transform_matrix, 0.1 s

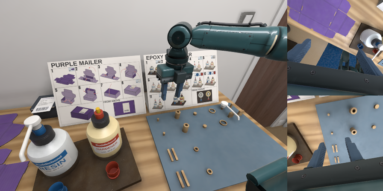R 448 -250 201, 1 0 -100, -3 -100 0, 47. L 412 442 423, 0 0 -100, 16 -99 0, 110. Base. Head -19 36. Camera 112 -28 488, 76 -26 -59, -32 -95 0
right matrix: 1.000 -0.027 0.008 0.448 -0.027 -1.000 -0.001 -0.250 0.008 0.001 -1.000 0.201; gripper: 0.047
left matrix: 0.987 0.163 -0.004 0.412 0.163 -0.987 0.000 0.442 -0.004 0.000 -1.000 0.423; gripper: 0.110
base: 0.000 0.000 0.000
head: -0.328 0.637

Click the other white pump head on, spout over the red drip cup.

right matrix: 0.999 -0.036 0.008 0.451 -0.036 -0.999 -0.001 -0.301 0.008 0.001 -1.000 0.186
left matrix: 0.987 0.163 -0.004 0.412 0.163 -0.987 0.000 0.442 -0.004 -0.001 -1.000 0.423
head: -0.326 0.636
